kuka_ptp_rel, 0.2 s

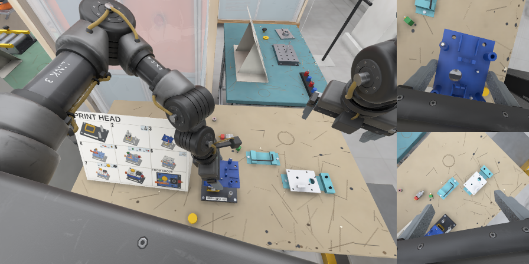R joints 138 19 -118 139 -71 9 43, 432 -220 1261, 35 -23 -91, -38 -92 8, 110. L joints 94 10 -115 129 -50 -24 -58, 353 8 1036, 7 -35 -93, -98 -19 0, 90. Torso joints 894. Base. Head 14 55. Camera 121 16 1579, 55 14 -82, 25 -97 0

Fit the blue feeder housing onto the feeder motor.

R: PTP_REL {A1 0.17, A2 0.36, A3 -0.04, A4 0.03, A5 -0.02, A6 0.10, A7 -0.32}
L: PTP_REL {A1 -4.07, A2 -0.22, A3 -1.88, A4 -2.88, A5 1.59, A6 -2.65, A7 -3.91}
L: GRIP(79.7)
SET_torso({t1 -1.4})
